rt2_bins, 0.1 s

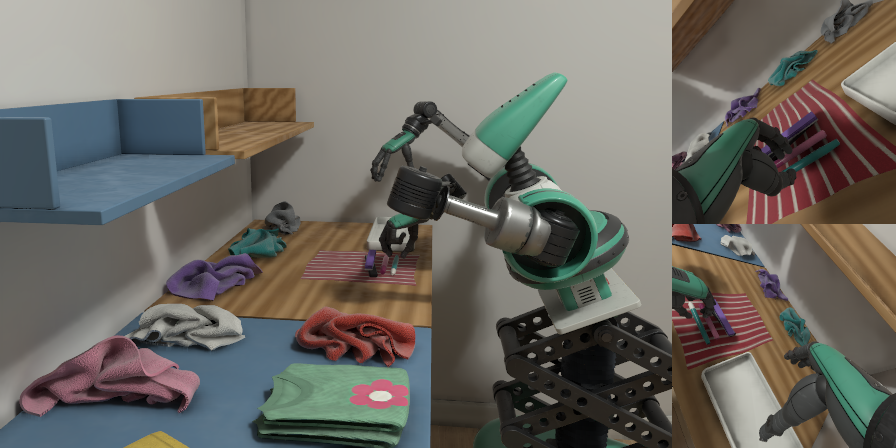R 477 -360 204, -1 1 -100, 87 50 0, 96, tips 15 -12 123, 21 106 124, 4 106 125, -13 107 122, -28 104 102. L 456 -85 45, 16 0 -99, -99 0 -16, 21, tips 14 -29 124, 24 -65 125, 6 -65 125, -10 -40 65, -21 -39 59. Base. Camera 372 1543 511, 15 -96 -23, -99 -15 0

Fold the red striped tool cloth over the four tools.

0 128 128 128 128 128 128 0 128 128 128 128 128 128 128 128 128 128 128 128 128 128 128 129 137 133 128 133 124 199 128 128 128 128 128 128 128 128 128 128 128 128 128 128 128 128 128 128
